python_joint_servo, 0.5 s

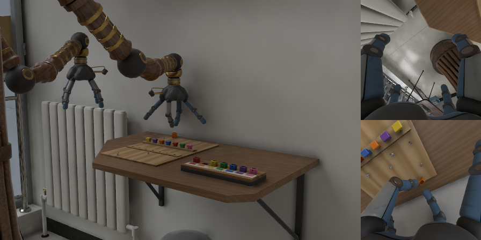R joints 24 40 -40 62 24 -94 4, 789 -292 80, -1 0 -100, 99 10 -1, 23, tips 0 -22 179, 146 0 157, 0 21 179, -146 0 158. L joints -68 29 66 107 -29 -116 81, 592 85 175, 0 0 -100, 0 -100 0, 195, tips 0 110 179, 110 0 179, 0 -110 179, -110 0 179. Torso joints 519. Camera -939 -1261 432, 87 47 -17, 48 -88 0
right.servo_j([0.423, 0.697, -0.692, 1.078, 0.418, -1.648, 0.075])
right.gripper.move(0.023)
right.move_thumb(0.000, -0.022, 0.179)
right.move_index(0.146, 0.000, 0.157)
right.move_middle(0.000, 0.021, 0.179)
right.move_ring(-0.146, 0.000, 0.158)
left.servo_j([-1.186, 0.498, 1.157, 1.864, -0.508, -2.020, 1.410])
left.gripper.move(0.195)
left.move_thumb(0.000, 0.110, 0.179)
left.move_index(0.110, 0.000, 0.179)
left.move_middle(0.000, -0.110, 0.179)
left.move_ring(-0.110, 0.000, 0.179)
torso.move(0.519)

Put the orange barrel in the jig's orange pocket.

right.servo_j([0.418, 0.696, -0.690, 1.062, 0.418, -1.627, 0.072])
right.move_index(0.146, 0.000, 0.158)
